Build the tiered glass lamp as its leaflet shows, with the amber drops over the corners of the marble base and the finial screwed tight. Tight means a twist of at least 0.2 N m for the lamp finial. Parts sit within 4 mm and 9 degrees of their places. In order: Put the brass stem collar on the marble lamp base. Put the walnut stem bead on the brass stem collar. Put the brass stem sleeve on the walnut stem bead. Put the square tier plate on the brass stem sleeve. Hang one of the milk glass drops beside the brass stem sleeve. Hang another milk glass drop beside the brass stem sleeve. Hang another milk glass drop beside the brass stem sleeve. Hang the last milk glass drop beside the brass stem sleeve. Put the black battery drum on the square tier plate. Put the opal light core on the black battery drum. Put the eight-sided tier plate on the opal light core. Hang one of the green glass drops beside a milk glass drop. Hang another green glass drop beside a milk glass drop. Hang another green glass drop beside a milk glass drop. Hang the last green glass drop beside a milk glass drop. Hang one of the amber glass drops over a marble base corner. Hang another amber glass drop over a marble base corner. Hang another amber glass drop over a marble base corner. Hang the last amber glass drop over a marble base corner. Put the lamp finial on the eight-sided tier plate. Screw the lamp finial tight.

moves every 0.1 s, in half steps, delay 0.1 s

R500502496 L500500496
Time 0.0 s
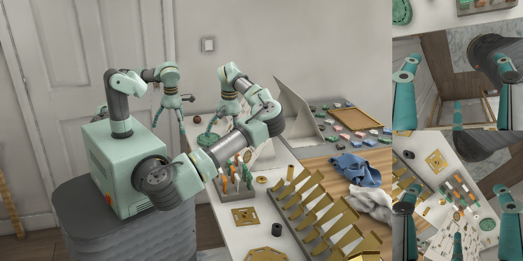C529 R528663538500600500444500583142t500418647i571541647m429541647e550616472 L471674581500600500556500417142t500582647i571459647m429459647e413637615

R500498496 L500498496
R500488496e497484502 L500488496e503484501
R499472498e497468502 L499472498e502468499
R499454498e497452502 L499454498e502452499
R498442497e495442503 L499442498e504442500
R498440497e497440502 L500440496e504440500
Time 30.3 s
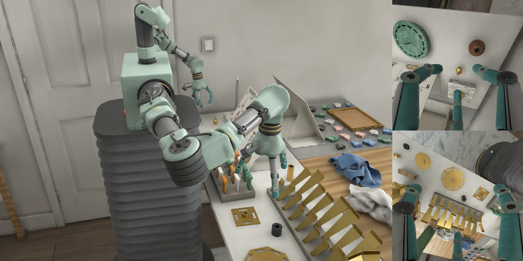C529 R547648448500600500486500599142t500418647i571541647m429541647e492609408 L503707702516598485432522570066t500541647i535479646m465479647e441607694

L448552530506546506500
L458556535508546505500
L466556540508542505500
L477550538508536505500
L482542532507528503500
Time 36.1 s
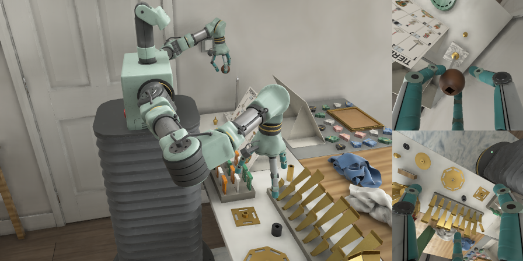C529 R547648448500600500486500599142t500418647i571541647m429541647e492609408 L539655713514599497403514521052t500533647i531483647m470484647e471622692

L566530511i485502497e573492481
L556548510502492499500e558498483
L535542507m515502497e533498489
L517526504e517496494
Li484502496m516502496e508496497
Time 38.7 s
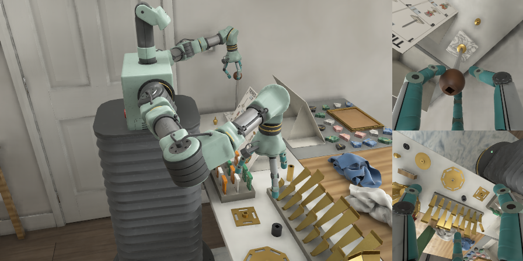C529 R547648448500600500486500599142t500418647i571541647m429541647e492609408 L553669716514599497403515517052t500533647i530483647m470483647e481624689

hold
Li478504493
hold
Lm522502493
L497502499
L497520499499500494500
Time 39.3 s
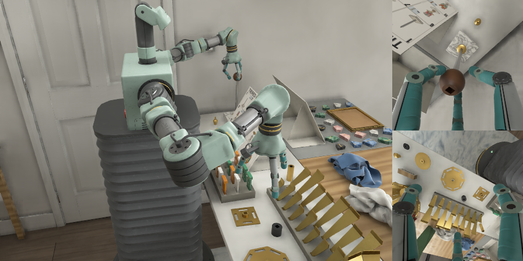C529 R547648448500600500486500599142t500418647i571541647m429541647e492609408 L553670716514599497403515517052t500533647i530483647m470483647e481625689

L496542500498500485500i477504493
L493568500496500474500m523502493
L493582500494500468500
L493588500495500470500i477504492
L493590500496500474500i477504492m523503492
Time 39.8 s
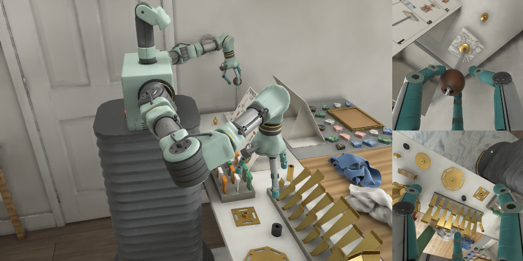C529 R547648448500600500486500599142t500418647i571541647m429541647e492609408 L553681716528596495406528517051t500533647i530483647m470482647e471633690

L494592499497500483500
L497592499i477504492m523504492
L497594499
L497592499
L497594499i476504492m524505492
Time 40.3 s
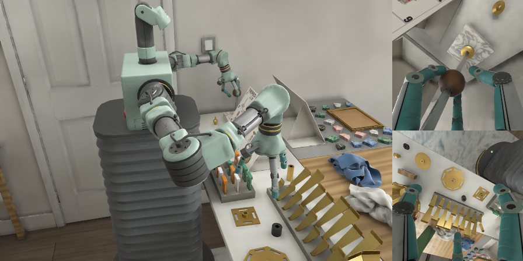C529 R547648448500600500486500599142t500418647i571541647m429541647e492609408 L553702716537593493409538516051t500533647i529483646m470482647e469642688

L496594498
L497594499
L497592499t500502500i478503493m522504493
L497578499t500509499i484499494m516500494
L497560499t500508500i486498495m515500495
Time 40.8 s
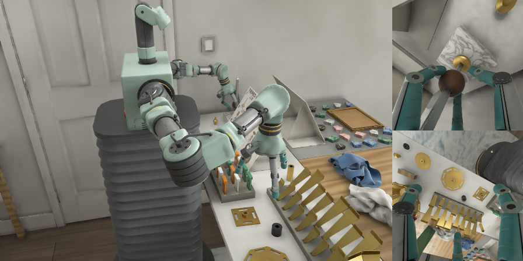C529 R547648448500600500486500599142t500418647i571541647m429541647e492609408 L553720716537593493409538516052t500534647i529483646m470482647e473652683

L497536499t500506500i487498495m514500495
Li488499496m512501495
Li489500497m511501496
Li491500497m510501497
Li492501498m509501498
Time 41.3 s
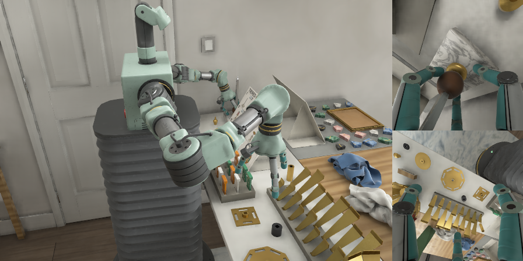C529 R547648448500600500486500599142t500418647i571541647m429541647e492609408 L553726716537593493409538516060t500542647i530479645m470480645e475654682

Li493501498m508501498
Li494501499m506501499
Lt500501500i496500499m505500499
Lt500502500i498500500m502499500
Li500499500m501499500
Li501500501m499499501
Li502500501m498499501
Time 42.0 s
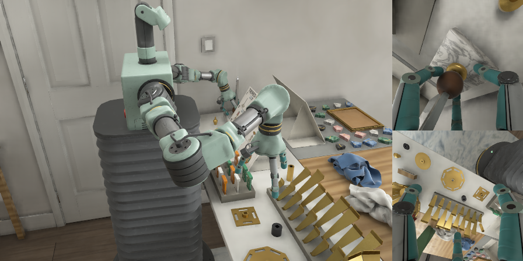C529 R547648448500600500486500599142t500418647i571541647m429541647e492609408 L553726716537593493409538516063t500543647i531478645m469479645e475654682

Li503500501m497499501
Li504500500m496500500
Li505500500m495500500
Lm496500500
hold
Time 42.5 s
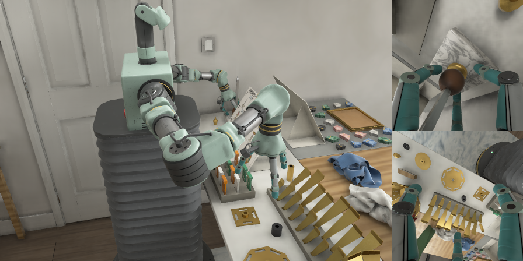C529 R547648448500600500486500599142t500418647i571541647m429541647e492609408 L553726716537593493409538516069t500544647i536478646m464478646e475654682

hold
hold
L482488502t500498500i498501500m502501500
L461472506t500493499i491505499m509505499
L432448512t500492500i494504500m506504500
L413430512t500488500i490506500m510506500e398446540
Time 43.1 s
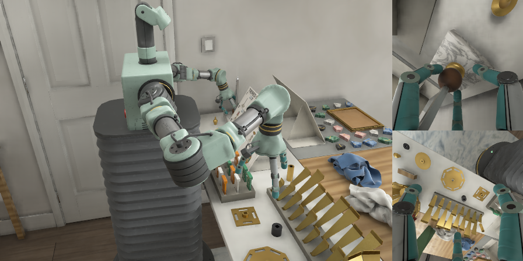C529 R547648448500600500486500599142t500418647i571541647m429541647e492609408 L548722717537593493409537516058t500538646i532481646m468481646e468651685

L407418502t500495499i494504499m506504499
L413412486t500484494i479512492m521512492
L433408461499506503500t500496500i497502500m503502500
L455404439500512504500t500492499i492505498m508505498
L482400419501522509500t500504503i507496504m493496504
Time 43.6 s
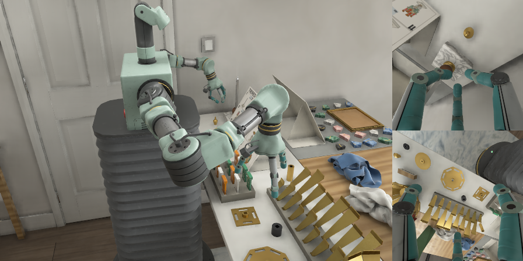C529 R547648448500600500486500599142t500418647i571541647m429541647e492609408 L532703713536593493409537519030t500525645i520489644m481489644e447631693

L503400411502530511500
L524400410501536513500
L534402415503538512500
L546408422503536512500
L554412428505534511500
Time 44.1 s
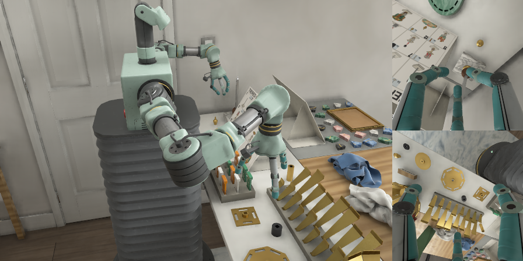C529 R547648448500600500486500599142t500418647i571541647m429541647e492609408 L536682695525596488413528541039t500528646i524486646m476486646e451628693

L565420434506534510500
L575422439506534510500
L588430445507534512500
L600436449509534511500
L601446454508532509500
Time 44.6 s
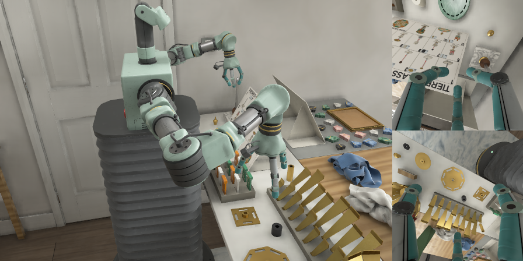C529 R547648448500600500486500599142t500418647i571541647m429541647e492609408 L553666682514598488425519563040t500528646i524486646m476486646e477630689

L587454462507528507500e615450461
L561468474505518504500e579450472
L531482485e540466485
L508494495502504499500e515486493
hold
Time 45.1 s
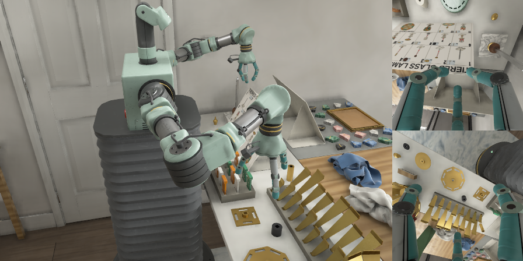C529 R547648448500600500486500599142t500418647i571541647m429541647e492609408 L566660676509599490433514573040t500528646i524486646m476486646e492623684

hold
hold
B499500496
B497500485
B494499470
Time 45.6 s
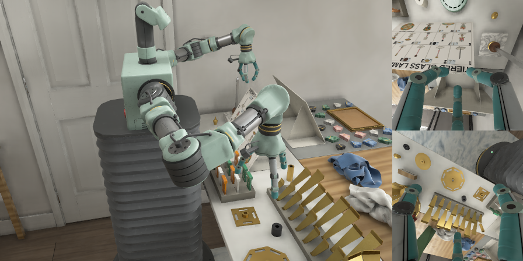C529 R546648447500600500488500599142t500418647i571541647m429541647e489609407 L567660675509599490435514574040t500528646i524486646m476486646e494623683

B492499454
B489499441
B487499431
B486499426
B486499425
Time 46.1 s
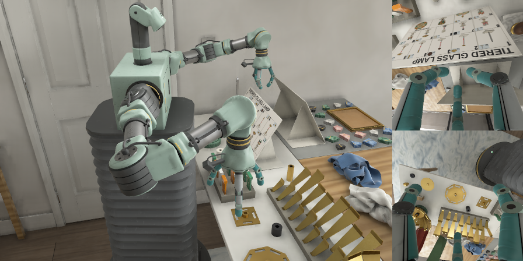C529 R516648427500600500509500600142t500418647i571541647m429541647e453609401 L585660646507599488451514586040t500528646i524486646m476486646e515623670

B486499428
B488499436
B490499447
B493499462
B496499478
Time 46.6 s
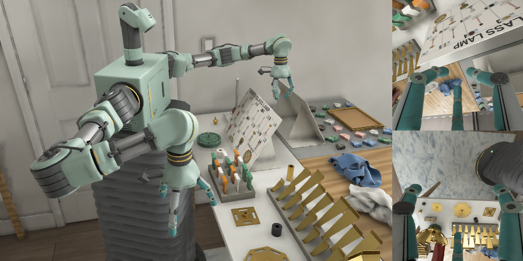C529 R484648415501600500529500596142t500418647i571541647m429541647e417609402 L597660615504599487470514594040t500528646i524486646m476486646e534623652

hold
hold
hold
hold
hold
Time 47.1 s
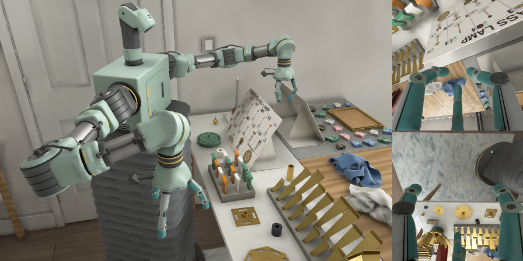C529 R483648414500600500530500595142t500418647i571541647m429541647e415609402 L598660613504599487472514595040t500528646i524486646m476486646e535623651

hold
hold
hold
hold
L514508482
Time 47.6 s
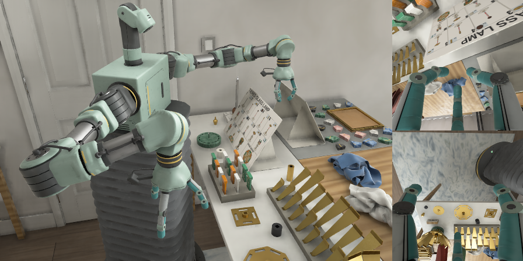C529 R483648414500600500530500595142t500418647i571541647m429541647e415609402 L598660613504599487472514595040t500528646i524486646m476486646e535623651

L528514459
L545526425
L552536402e554502409
L547550386
L536560381
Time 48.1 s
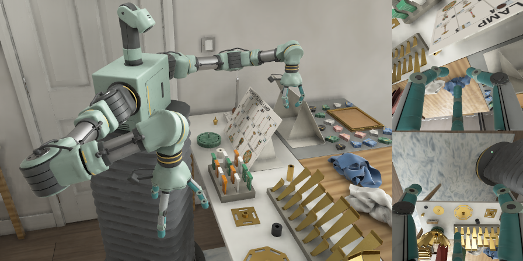C529 R483648414500600500530500595142t500418647i571541647m429541647e415609402 L607665597504599487472514595040t500528646i524486646m476486646e543624637

L523572382
L515578384e530530408
L510584388499498498500
L503590395
L493600410
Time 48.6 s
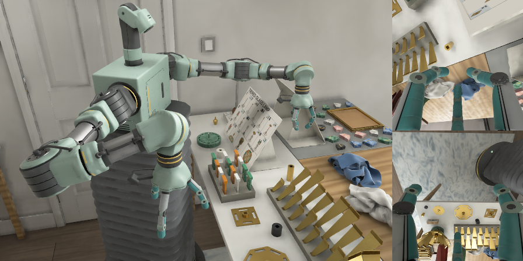C529 R482648414500600500530500595142t500418647i571541647m429541647e415609402 L611682572504599487471514595040t500528646i524486646m476486646e549632618

L481606432
L467610466
L456610494
L453596520
L457576529
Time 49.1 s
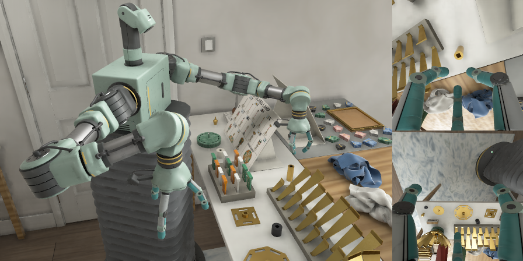C529 R482648414500600500530500595142t500418647i571541647m429541647e415609402 L604704565504599487471514595040t500528646i524486646m476486646e546646615

L471544525
L485522514
hold
hold
hold
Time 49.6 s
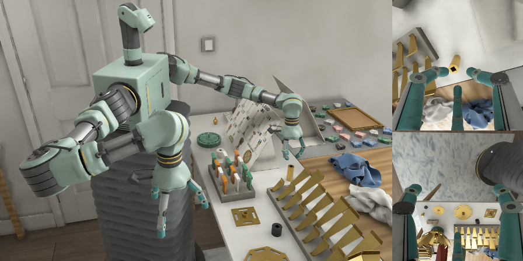C529 R482648414500600500530500595142t500418647i571541647m429541647e415609402 L601710567504599487471514595040t500528646i524486646m476486646e543650619

L498518497
L499536491500502500500
L498558489
L499568491
L498562497500502500500
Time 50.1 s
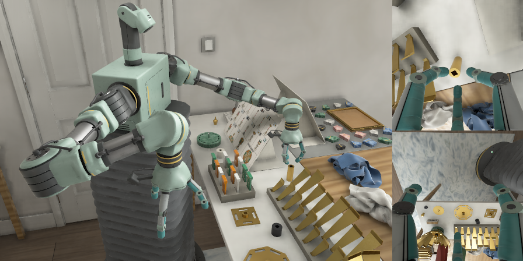C529 R482648414500600500530500595142t500418647i571541647m429541647e415609402 L601718566504599487472514595040t500528646i524486646m476486646e542654616

L499548498
L498524501500500500500
hold
hold
L499502503
L499502503
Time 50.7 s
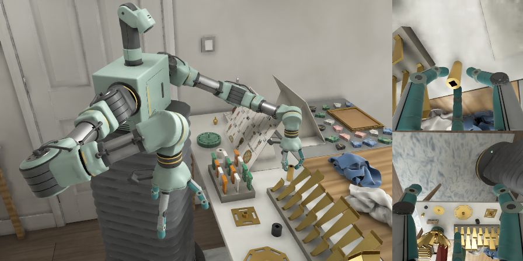C529 R482648414500600500530500595142t500418647i571541647m429541647e415609402 L601724565503599487472514595040t500528646i524486646m476486646e541656613

hold
Lt500497500i497502500m503502500
Lt500496500i496502500m504502500
Lt500496500m504502500
Lt500496500i496502500m504502500
Lt500496500i496502500m504502500
Lt500498499i496502498m504502498
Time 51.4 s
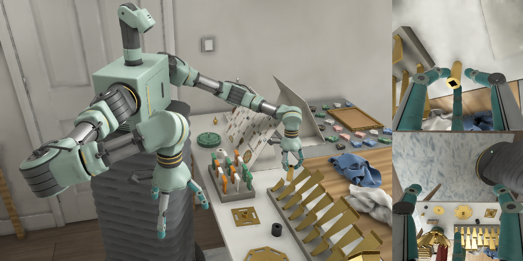C529 R482648414500600500530500595142t500418647i571541647m429541647e415609402 L601724565504599487472514595030t500523646i520488647m479488647e542656613

Lt500490495i485508492m515509492
Lt500482490i475514484m525514484
Lt500480489i471515480m530515480
Lt500483491i470514480m531514480
Lt500484491m531514479
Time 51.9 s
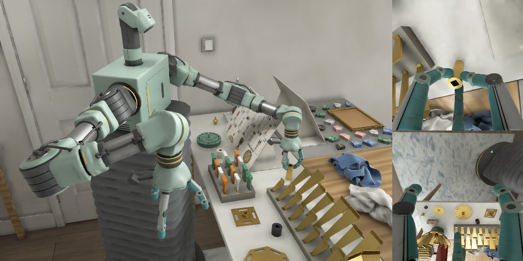C529 R482648414500600500530500595142t500418647i571541647m429541647e415609402 L601724565504599487472514595020t500514642i518493644m482493645e541656613

Lm530513480
Lt500485491i470513480
Lt500485492i470512481m529512481
hold
hold
hold
Lt500487492i471512482m528512482
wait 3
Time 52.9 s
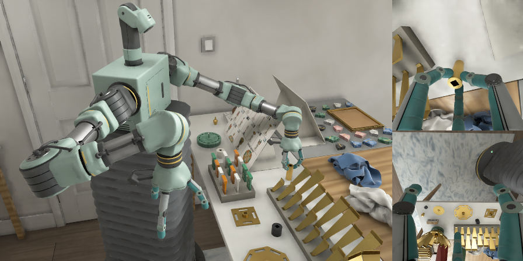C529 R482648414500600500530500595142t500418647i571541647m429541647e415609402 L601724565504599487472514595019t500514642i518493644m482493645e541656613

Lt500486492i470512481m529511481
Lt500485492i470512480m530512480
L498500504
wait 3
L499478503t500486492i470512481m530511481
L498452501500498500500
L500414500500490500500
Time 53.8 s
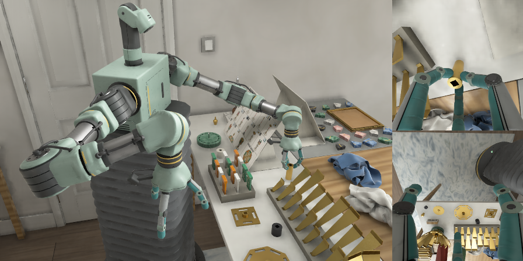C529 R483648414500600500530500595142t500418647i571541647m429541647e415609402 L601719565504599487471514595019t500514642i518493644m482493645e542655614

L498388497500480500500e522438524
L497370492500474500500e526428519
L494364487500470500500
L493364481498470501500
L493362478498470501500
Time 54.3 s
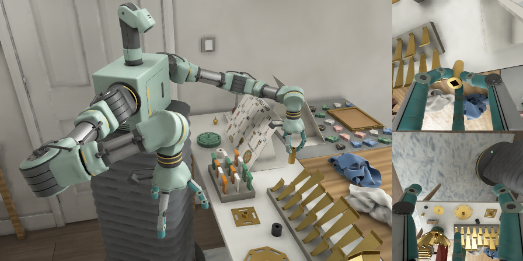C529 R482648414500600500530500595142t500418647i571541647m429541647e415609402 L601694563506599488455514588019t500514642i518493644m482493645e546642619

L493362474498470501500
L493362474500470500500
L493364474500470500500
L493364478500470500500
L495368489500470500500t500487493i470511481m530510481
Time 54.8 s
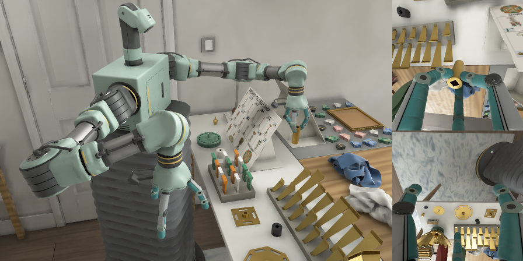C529 R482648414500600500530500595142t500418647i571541647m429541647e415609402 L600665557509599489437514576019t500514642i518493644m482493645e551626616

L498374504500472500500
L500394531500474500500
L504414556500476500500
L508440589498476501500e486448549
L510460614498474501500e479458568
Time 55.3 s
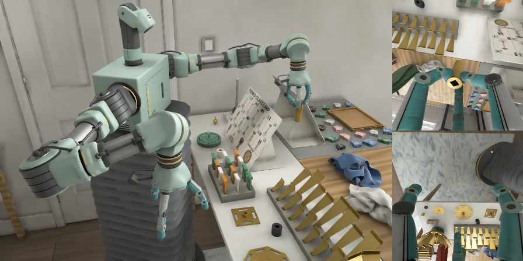C529 R482648414500600500530500595142t500418647i571541647m429541647e415609402 L601643564511599491423514562019t500514642i519493644m482493645e551611619

L512480632500472500500e472476579
L510494640500470500500
L508506641501470502500
L506510642501470502500
L505514641500470500500i469510481
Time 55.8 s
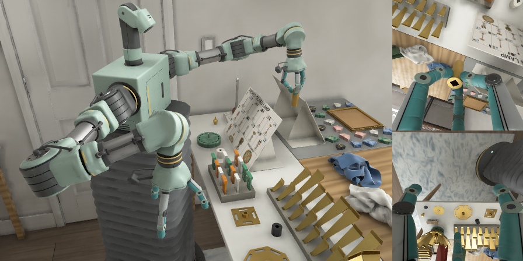C529 R482648414500600500530500595142t500418647i571541647m429541647e415609402 L603641593512599493411514544019t500514642i519493644m482493645e544608637

L503518640500470500500
L501520641500470500500
L498520640502470499500
L496520641502470499500
L494520638502468499500
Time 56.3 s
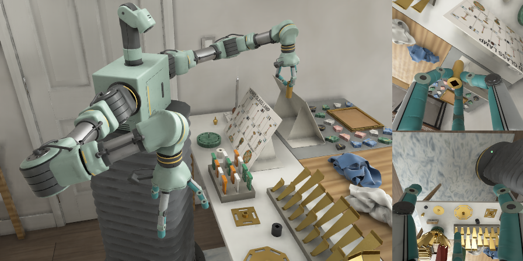C529 R483648414500600500530500595142t500418647i571541647m429541647e415609402 L604644623513599496404514524019t500514642i518492644m482493645e535611651

L490522638500468500500
L487522638500470500500
L483520638500470500500
L480518638502470499500
L474516636502470499500
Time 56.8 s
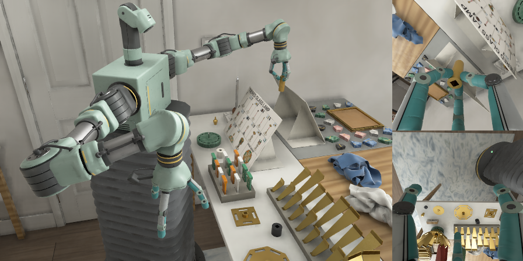C529 R483648414500600500530500595142t500418647i571541647m429541647e415609402 L602649652514599499401514501019t500514642i518492644m482493645e527612661

L467516636502472499500t500488494m530510481
L461514633500478500500
L453512633
L446510628
L436508625t500489494i470509482m529509482
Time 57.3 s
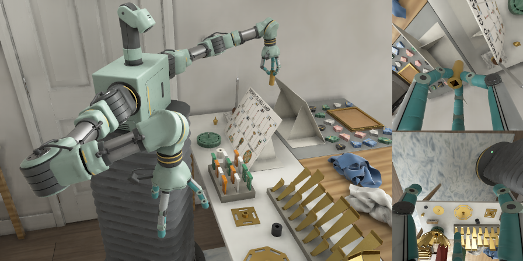C529 R483648414500600500530500595142t500418647i571541647m429541647e415609402 L594651681513599501402513487019t500514643i518492644m482493645e519612667

L425504618i471509483m529509483
L415500610t500490495
L403496601i470509482
L394496590
L382494576i471509483m528508483
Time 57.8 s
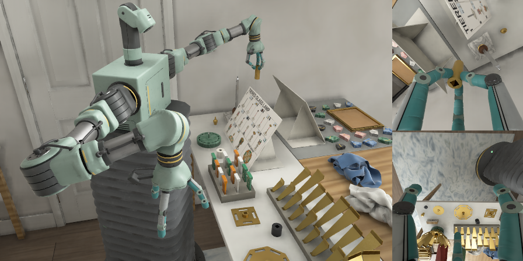C529 R483648414500600500530500595142t500418647i571541647m429541647e415609402 L576651705514599501402514487020t500514643i518492645m482493645e506611676

L378492562i472508484m528508484
L388492544
L409492528
L444496512t500491496
hold
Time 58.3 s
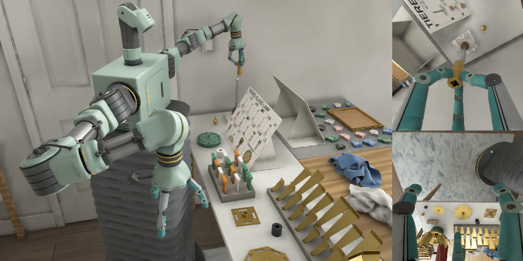C529 R482648415500600500530500595142t500418647i571541647m429541647e415609402 L555650715514599501402514487020t500514643i518492645m482492645e486611684

Lm528507484
Li473508485m527507485
Lt500492496i473507485
L496500500i474507485m526507486
Lt500493496i474507486m525506486
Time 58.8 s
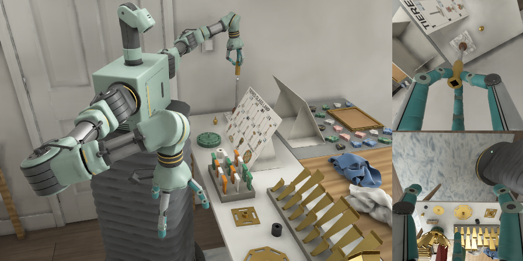C529 R483648414500600500530500595142t500418647i571541647m429541647e415609402 L555650715513599501402513487020t500514643i518492645m482492645e486611684

L494502499500498500500
L496508498502496499500i475506486
L496512498i473507485m526507486
L497514499i472508484m527507485
L497512499i472508483m527507484
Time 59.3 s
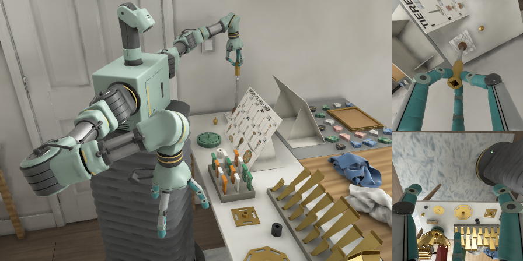C529 R483648414500600500530500595142t500418647i571541647m429541647e415609402 L555652715514599502402514486020t500514643i518492645m482492645e485612684

L497512499
L496512498i472508484
L496514498
L497514499t500492496m528507484
L497514499
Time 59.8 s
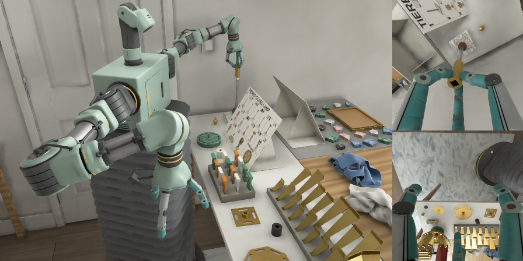C529 R483648414500600500530500595142t500418647i571541647m429541647e415609402 L555654715514599502402514486020t500514643i518492645m482492645e484612685

L497514499
L496514498
L496512498t500493496
L497512499i473507484
L497512499
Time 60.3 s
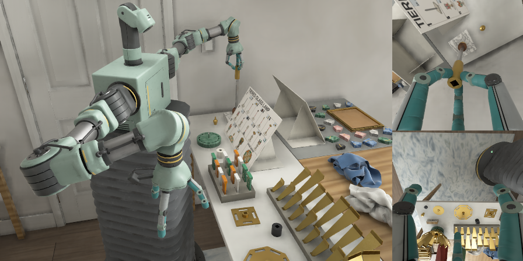C529 R483648414500600500530500595142t500418647i571541647m429541647e415609402 L555657715514599502402514486020t500514643i518492645m482492645e483612685

L497514499
Li471508483
L496508498t500492496m528508483
Lm529508483
hold
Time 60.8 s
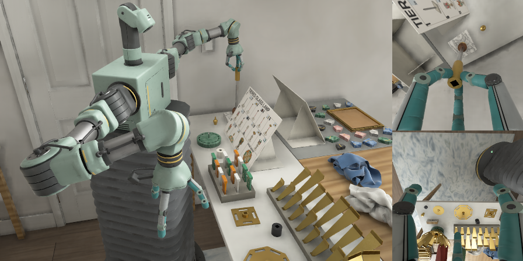C529 R483648414500600500530500595142t500418647i571541647m429541647e415609402 L555659715514599502402514486020t500514643i518492645m482492645e483613685

hold
Li472508484m528507484
hold
L496500498
L495500496
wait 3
L496522498500500493500
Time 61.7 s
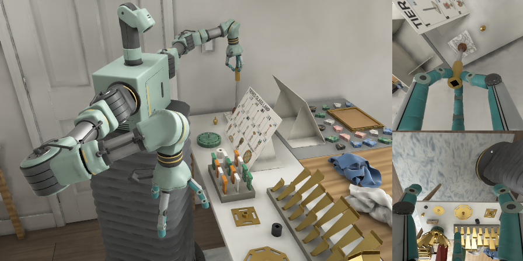C529 R483648414500600500530500595142t500418647i571541647m429541647e415609402 L554659715514599502402514486020t500514643i518492645m482492645e483613685

L496546498501500487500t500493497
L494568499503500479500
L494578499503500475500
L493584500504500472500i472507484
L494588499504500472500e441540504
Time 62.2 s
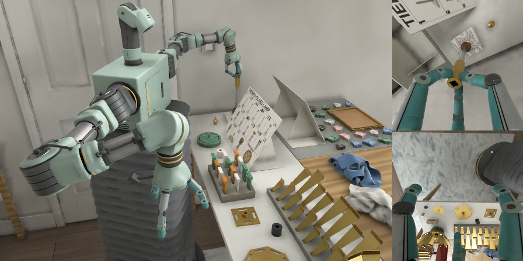C529 R482648414500600500530500595142t500418647i571541647m429541647e415609402 L555671715527596505405528486020t500513642i518491645m482492645e473616687

L494590499504500472500t500495497i473508484e444546502
L494590499502500473500m527507485e452550499
L496588498501500478500t500495498m528507484e467546497
L496584498500500486500t500494498i469511480m530509482e486540497
L499584498t500492497i467512477m532510479
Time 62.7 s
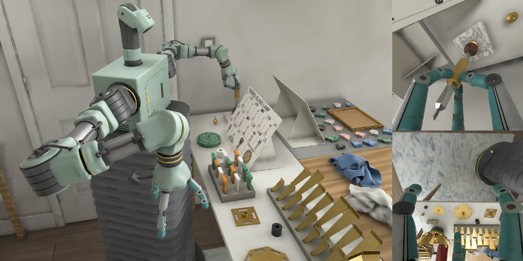C529 R482648414500600500530500595142t500418647i571541647m429541647e416609402 L554692715543590506411543486020t500513642i518491645m482492645e464626687

L499582498t500494497i474511484m526508485
L499566498501500497500t500498499i490503496m509503496
L499548498t500501500i501500500m499500500
L497528499t500502500i502499500m499499500
Lt500504501i503498500m498498500
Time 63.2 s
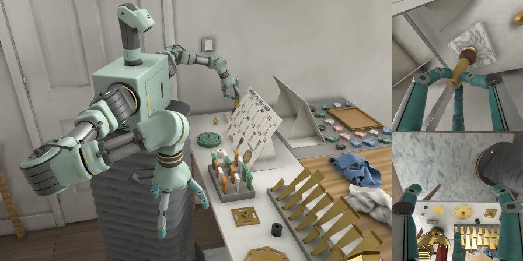C529 R483648414500600500530500595142t500418647i571541647m429541647e416609402 L555703715544590506411544487024t500514642i520490646m479491646e466630686

hold
hold
Lt500501500
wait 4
Lt500503501m499499500
Lt500506503i501499501m498498501
Lt500508504i502498501m498497501
Lt500507503
